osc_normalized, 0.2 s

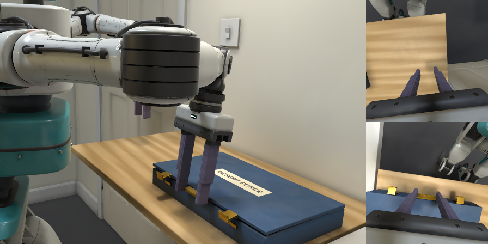R 365 -244 56, -14 -4 -99, -30 95 0, 60. L 361 270 107, -1 0 -100, -34 94 0, 44. Base. Camera 141 -904 364, 28 93 -23, 96 -28 3

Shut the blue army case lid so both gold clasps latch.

[-0.003, -0.001, -0.008, 0.000, 0.000, 0.000, -0.19, 0.000, 0.000, 0.000, 0.000, 0.000, 0.000, 0.31, 0.000, 0.000, 0.000]
